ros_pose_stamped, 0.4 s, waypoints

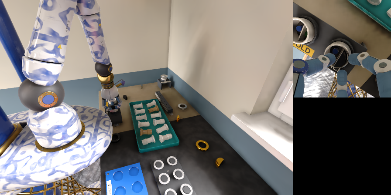R 213 272 887, 1 21 -98, 16 -97 -21, 25, tips 0 -21 147, 18 10 146, -17 10 147. Base. Camera 323 -418 1354, 10 84 -53, 99 -13 -3
pose: {position: {x: 0.2130, y: 0.2717, z: 0.8868}, orientation: {x: -0.991, y: -0.077, z: -0.011, w: 0.107}}
gripper: {position: 0.0249}
thumb: {thumb_x: 0.0000, thumb_y: -0.0211, thumb_z: 0.1467}
index: {index_x: 0.0176, index_y: 0.0099, index_z: 0.1464}
middle: {middle_x: -0.0174, middle_y: 0.0100, middle_z: 0.1466}
base: {forward: 0.0000, left: 0.0000, turn_left: 0.000}

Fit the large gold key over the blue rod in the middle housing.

pose: {position: {x: 0.2384, y: 0.2506, z: 0.9288}, orientation: {x: -0.979, y: -0.178, z: -0.022, w: 0.099}}
gripper: {position: 0.0396}
thumb: {thumb_x: 0.0000, thumb_y: -0.0280, thumb_z: 0.1467}
index: {index_x: 0.0245, index_y: 0.0138, index_z: 0.1464}
middle: {middle_x: -0.0243, middle_y: 0.0139, middle_z: 0.1466}
